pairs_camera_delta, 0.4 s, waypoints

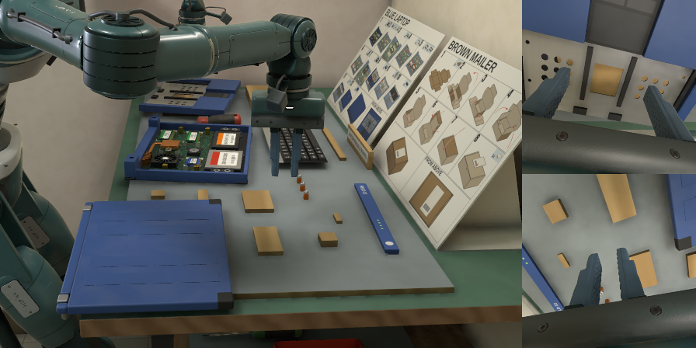R 38 -10 1080, -3 93 37, -100 -3 0, 19. L -176 -270 1755, -3 93 37, -10 36 -93, 84. Base. Camera 506, 3 -93 -37

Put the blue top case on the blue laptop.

R: position x=+0 y=+0 z=+0 | L: position x=+4 y=+57 z=+20 rotation rx=+0.4 ry=+0.0 rz=+0.2 grip=-1 | base forward=+0 left=+0 turn_left=+0.0
